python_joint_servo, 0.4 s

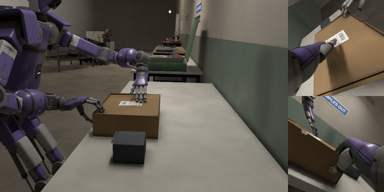R joints 26 52 -72 128 -68 -73 100, 374 -142 881, 73 1 -69, 69 0 73, 60, tips 15 9 125, 21 84 125, 4 84 125, -13 85 122. L joints 80 31 -59 75 84 -75 -52, 542 105 903, 0 11 -99, -9 99 11, 27, tips 55 -104 74, 26 -138 103, 4 -154 101, -17 -141 102. Torso joints 467. Base. Camera 685 -1186 1251, -9 96 -25, 100 9 1
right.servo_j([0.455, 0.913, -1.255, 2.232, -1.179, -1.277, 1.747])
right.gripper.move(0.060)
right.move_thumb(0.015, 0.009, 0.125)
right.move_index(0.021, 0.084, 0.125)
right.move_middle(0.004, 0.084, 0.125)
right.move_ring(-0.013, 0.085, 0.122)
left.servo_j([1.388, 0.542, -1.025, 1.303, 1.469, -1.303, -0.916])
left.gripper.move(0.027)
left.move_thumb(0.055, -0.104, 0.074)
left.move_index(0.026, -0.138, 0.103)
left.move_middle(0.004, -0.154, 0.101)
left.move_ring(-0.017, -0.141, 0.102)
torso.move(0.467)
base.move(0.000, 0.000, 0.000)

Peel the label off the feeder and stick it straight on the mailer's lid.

right.servo_j([0.456, 0.912, -1.255, 2.230, -1.165, -1.275, 1.747])
right.gripper.move(0.045)
right.move_middle(0.004, 0.075, 0.124)
right.move_ring(-0.013, 0.084, 0.122)
left.servo_j([1.375, 0.581, -1.028, 1.337, 1.457, -1.319, -0.906])
left.gripper.move(0.012)
left.move_index(0.025, -0.136, 0.105)
left.move_middle(0.005, -0.147, 0.108)
left.move_ring(-0.018, -0.138, 0.105)
